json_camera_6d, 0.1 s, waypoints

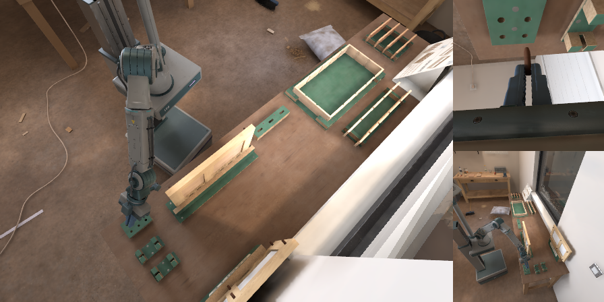R -364 270 895, -37 81 45, 80 53 -29, 7. Base. Camera 1041, 5 -39 -92
{"arm": {"position": [-0.364, 0.270, 0.895], "rotation": [0.471, -0.258, 0.844, 0.801, 0.526, -0.286], "gripper": 0.007}, "base": [0.000, 0.000, 0.000]}

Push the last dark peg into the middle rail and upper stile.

{"arm": {"position": [-0.349, 0.236, 0.892], "rotation": [0.623, -0.241, 0.744, 0.712, 0.568, -0.413], "gripper": 0.000}, "base": [0.000, 0.000, -0.001]}
